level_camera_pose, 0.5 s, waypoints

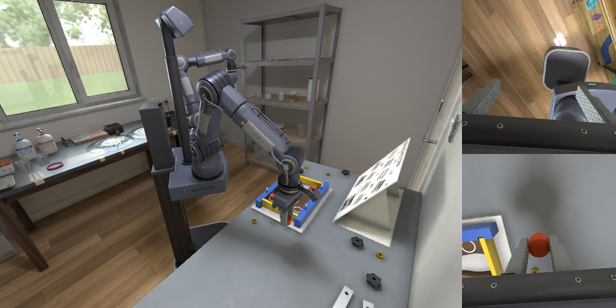R 155 517 528, 0 100 0, -69 0 -72, 28. L -4 239 1402, 0 100 0, 21 0 -98, 110. Base. Camera 653, -3 44 90, 100 6 0
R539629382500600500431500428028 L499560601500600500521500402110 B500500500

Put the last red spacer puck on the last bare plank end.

R559632418500600500433500426000
